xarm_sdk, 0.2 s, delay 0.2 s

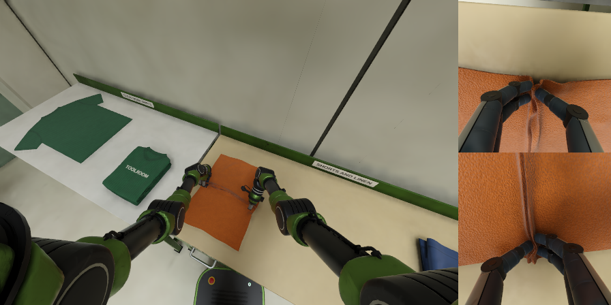R 506 -95 839, 2 3 -100, 91 -42 0, 1, tips 0 -10 145, 12 8 147, -12 9 146. L 624 184 838, 0 0 -100, 92 -39 0, 4, tips 0 9 145, 12 -11 146, -12 -12 146. Base. Head 4 53. Camera 107 6 1837, 60 5 -80, 8 -100 0
right.set_servo_cartesian([505.8, -95.2, 839.0, 179.9, -1.9, 64.9])
right.set_gripper_position(8)
right.move_thumb(0.0, -10.0, 145.2)
right.move_index(11.5, 7.7, 147.0)
right.move_middle(-11.5, 8.8, 146.1)
left.set_servo_cartesian([623.5, 184.0, 838.4, -179.9, 0.0, 66.8])
left.set_gripper_position(24)
left.move_thumb(0.0, 9.0, 144.6)
left.move_index(11.5, -11.2, 145.6)
left.move_middle(-11.5, -12.2, 145.7)
base.move(0.0, 0.0, 0.0)
head.move(4.4, 52.8)

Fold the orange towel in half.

right.set_servo_cartesian([505.2, -95.7, 859.0, 175.7, -2.2, 65.0])
right.set_gripper_position(0)
right.move_thumb(0.0, 16.1, 129.6)
right.move_index(11.5, -15.0, 135.1)
right.move_middle(-11.5, -11.1, 136.0)
left.set_servo_cartesian([623.6, 183.7, 857.2, -182.4, 0.1, 66.8])
left.set_gripper_position(0)
left.move_thumb(0.0, -14.8, 130.6)
left.move_index(11.5, 6.9, 137.5)
left.move_middle(-11.5, 7.6, 136.8)
base.move(0.0, -0.2, 0.0)
